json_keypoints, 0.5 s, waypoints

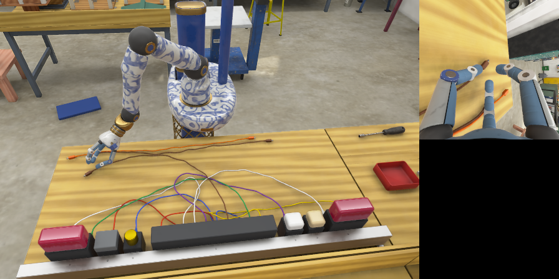R 370 -452 48, 50 -65 -56, -51 -75 42, 29, tips 0 -22 147, 20 11 147, -19 11 147. Base. Camera 1171 -90 962, -69 10 -72, 12 99 2
{"arm": {"points": [309.4, -373.2, 116.1, 382.4, -433.2, 38.1, 357.4, -470.1, 58.7], "thumb": [0.0, -22.4, 146.7], "index": [19.8, 11.4, 146.9], "middle": [-19.3, 11.4, 146.7]}, "base": [0.0, 0.0, 0.000]}

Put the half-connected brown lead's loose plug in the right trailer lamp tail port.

{"arm": {"points": [330.3, -398.7, 82.8, 396.8, -468.4, 10.2, 384.9, -485.9, 20.0], "thumb": [0.0, -8.9, 143.6], "index": [5.7, 3.3, 142.0], "middle": [-5.8, 3.3, 141.7]}}
